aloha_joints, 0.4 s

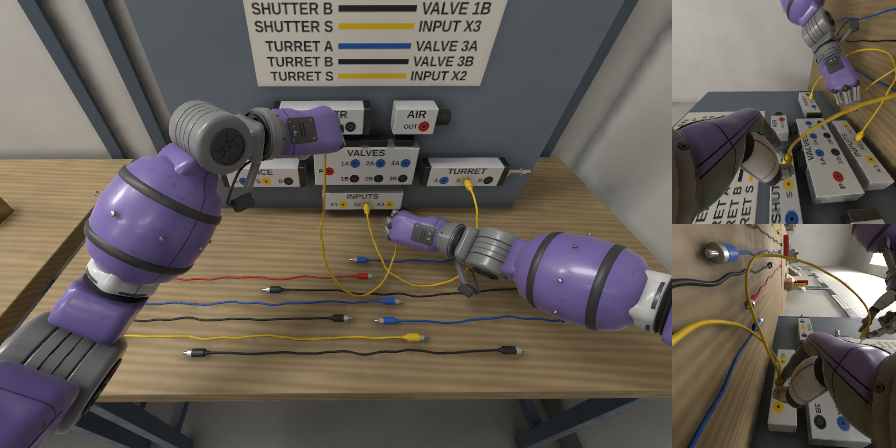R joints 81 46 -86 82 32 8 -24, 636 -131 57, 84 10 -53, 2 98 22, 1, tips 16 35 124, 17 58 126, 7 46 62, -10 43 56. L joints 67 20 -30 103 46 -55 -61, 634 20 257, 83 -8 -55, -4 98 -20, 1, tips 15 -36 123, 16 -58 125, 7 -45 63, -10 -44 56. Torso joints 441. Base. Head 0 45. Camera 164 0 527, 71 0 -70, 0 -100 0
[1.170, 0.352, -0.520, 1.792, 0.809, -0.968, -1.065, 0.01, 0.015, -0.036, 0.123, 0.016, -0.058, 0.125, 0.007, -0.045, 0.063, -0.010, -0.044, 0.056, 1.407, 0.808, -1.498, 1.427, 0.560, 0.143, -0.426, 0.01, 0.016, 0.035, 0.124, 0.017, 0.058, 0.126, 0.007, 0.046, 0.062, -0.010, 0.043, 0.056, 0.441, 0.000, 0.000, 0.000, 0.000, 0.780]

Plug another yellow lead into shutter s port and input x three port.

[1.242, 0.332, -0.539, 1.605, 0.927, -0.892, -1.209, 0.00, 0.016, -0.045, 0.121, 0.017, -0.050, 0.123, 0.007, -0.044, 0.063, -0.010, -0.044, 0.056, 1.586, 0.700, -1.736, 1.208, 0.539, 0.284, -0.260, 0.00, 0.017, 0.044, 0.121, 0.017, 0.049, 0.123, 0.007, 0.046, 0.062, -0.010, 0.043, 0.056, 0.441, 0.000, 0.000, 0.000, 0.000, 0.780]
